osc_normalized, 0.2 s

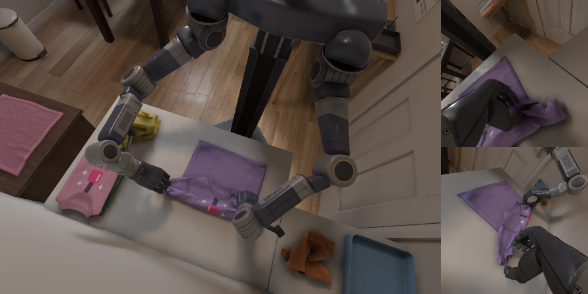R 540 -211 863, 3 -5 -100, -15 99 -5, 47, tips 15 16 124, 21 78 125, 4 78 125, -13 79 122, -28 81 110. L 500 143 804, 14 0 -99, 99 3 14, 23, tips 15 -27 125, 21 -65 126, 4 -65 125, -13 -65 122, -28 -68 109. Base. Camera 657 34 1615, -41 -9 -91, -37 92 7

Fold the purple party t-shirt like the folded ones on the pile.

[-0.049, 0.035, 0.014, -0.032, -0.026, 0.196, -0.05, 0.000, -0.006, 0.000, 0.000, 0.009, 0.000, 0.000, 0.008, 0.000, 0.000, 0.006, 0.000, 0.000, 0.009, 0.000, -0.023, 0.001, -0.003, 0.005, -0.027, 0.000, 0.72, 0.000, -0.008, 0.000, 0.000, 0.016, 0.000, 0.000, 0.017, 0.000, 0.000, 0.017, 0.001, 0.000, 0.020, 0.000, 0.000, 0.000, 0.000]
